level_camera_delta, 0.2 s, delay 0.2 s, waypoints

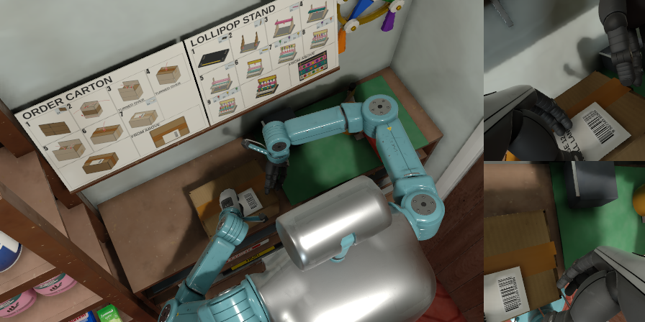R 16 1479 612, -24 71 -66, 43 69 59, 36, tips 15 22 125, 21 73 126, 4 73 125. L -88 1516 568, 19 97 17, 42 7 -90, 32, tips 13 -23 124, 21 -70 125, 4 -70 125. Base. Camera 1648, -5 90 43, 100 5 0

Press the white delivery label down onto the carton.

R560460530522500491534t500482500i500516500m500516500 L530505515500500500503t507503502i500500500m500499500 B500500500
